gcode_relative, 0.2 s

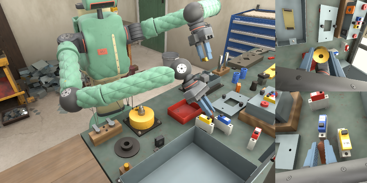R 948 194 54, 65 29 -71, 41 -91 1, 17. L 773 299 201, 51 5 -86, 86 4 51, 35. Base. Camera 1376 -282 539, -78 31 -54, 40 91 -6

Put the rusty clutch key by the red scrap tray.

T1 G91 G1 X0.8 Y-0.2 Z-2.3 A0.0 B0.0 C0.0 S31.9
T2 G91 G1 X0.0 Y0.0 Z0.0 A0.0 B0.0 C0.0 S24.8
